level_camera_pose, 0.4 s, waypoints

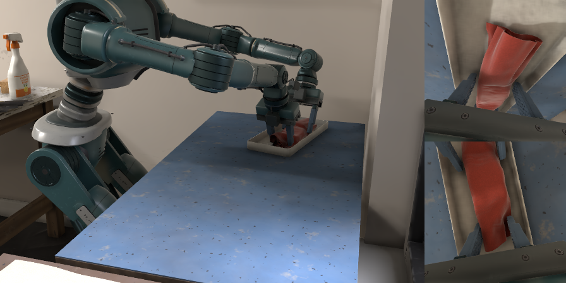R 201 451 1369, 19 93 32, 86 0 -51, 44. L 262 449 1478, -20 91 -36, 87 -1 -49, 68. Base. Camera 475, 0 32 95, 100 -1 0
R550613592519593532586500449044 L566612619480591464587499451068 B500500500

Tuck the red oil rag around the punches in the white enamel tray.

R550607592520592532586499449046 L566601620479591464587500450069
